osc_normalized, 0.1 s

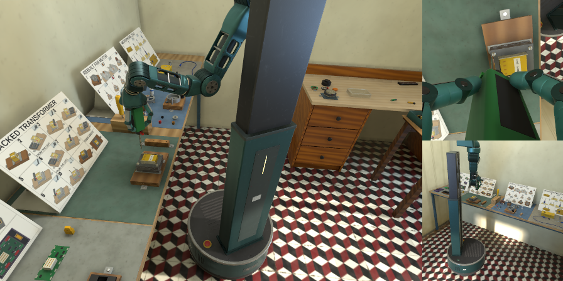R 109 443 1016, 0 0 -100, -94 -35 0, 38, tips 0 -22 151, 26 15 152, -26 15 152. Base. Camera -741 539 1573, 71 -36 -61, -42 -91 4

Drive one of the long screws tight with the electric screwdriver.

[-0.003, 0.000, -0.024, -0.012, 0.029, -0.001, 0.68, 0.000, 0.000, 0.000, 0.000, 0.000, 0.000, 0.000, 0.000, 0.000, 0.000, 0.000, 0.000]
